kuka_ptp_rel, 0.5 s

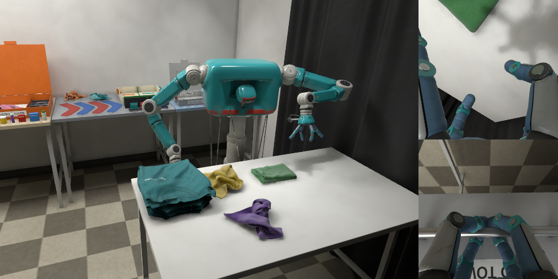R joints -10 56 -59 93 -49 -23 59, 238 -372 677, 62 16 -77, 37 80 47, 0, tips 0 -8 118, 5 0 119, 0 6 118, -5 0 118. L joints 39 73 -53 141 53 -83 82, 354 291 998, 34 1 -94, -93 -12 -34, 60, tips 0 37 123, 95 0 110, 0 -37 123, -95 0 110. Torso joints 554. Base. Camera 1773 -472 1615, -91 15 -39, 15 99 3

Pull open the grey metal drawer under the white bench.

R: PTP_REL {A1 -3.95, A2 0.01, A3 2.40, A4 0.42, A5 -4.70, A6 0.82, A7 2.29}
L: GRIP(60.2)
